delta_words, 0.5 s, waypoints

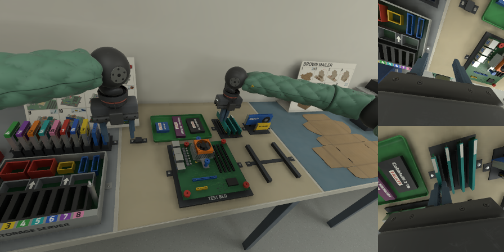R 232 505 688, 0 100 0, 97 0 24, 5. L -154 396 400, 0 100 0, 94 0 34, 60. Base. Camera 1380, 9 64 77, 99 -14 0

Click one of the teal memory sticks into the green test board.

R left 35 up 35 near 142 tipaway 0 close 5 L right 0 B500500500
